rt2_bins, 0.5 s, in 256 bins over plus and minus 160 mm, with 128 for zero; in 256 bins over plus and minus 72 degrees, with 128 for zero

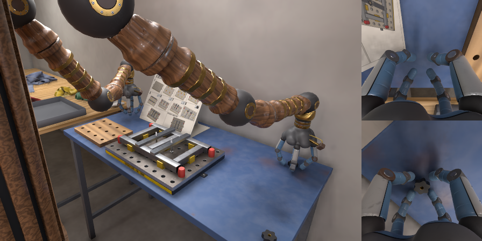R 835 -434 870, 0 0 -100, -25 97 0, 54, tips 0 -36 179, 36 0 179, 0 37 179, -36 0 179. L 681 511 907, 0 0 -100, -71 -71 0, 42, tips 0 31 179, 31 0 179, 0 -30 179, -31 0 179. Base. Camera -163 -663 1454, 69 61 -39, 67 -74 1

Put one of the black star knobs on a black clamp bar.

0 128 128 128 128 128 128 205 128 135 128 121 128 128 128 121 128 135 128 128 128 128 128 128 128 128 200 128 128 128 128 128 128 128 128 128 128 128 128 128 128 128
